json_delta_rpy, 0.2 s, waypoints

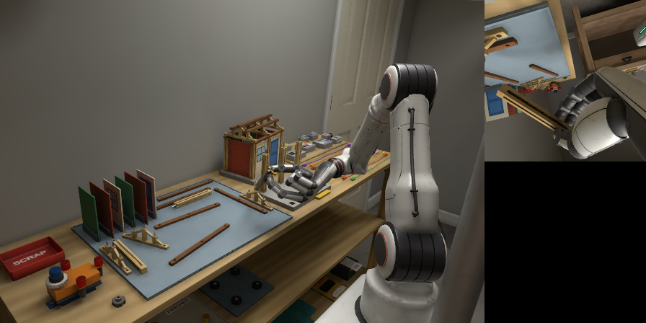R 509 -100 176, 70 65 30, -36 69 -63, 12, tips 21 49 176, 34 83 178, 9 83 178, -15 61 79, -31 60 72. Base. Camera -113 726 616, 63 -69 -36, -73 -68 4

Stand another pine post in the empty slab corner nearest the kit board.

{"arm": {"position": {"x": 1.4, "y": -28.0, "z": 3.6}, "rotation": {"roll": 8.7, "pitch": 10.0, "yaw": -8.8}, "grip": 0.00, "thumb": {"thumb_x": 2.2, "thumb_y": 25.8, "thumb_z": -8.9}, "index": {"index_x": -2.2, "index_y": -12.5, "index_z": -4.3}, "middle": {"middle_x": -0.5, "middle_y": -11.6, "middle_z": -5.5}, "ring": {"ring_x": -0.3, "ring_y": 0.5, "ring_z": -0.4}, "little": {"little_x": 0.6, "little_y": -0.1, "little_z": 0.0}}, "base": {"forward": 0.0, "left": 0.2, "turn_left": 0.0}}
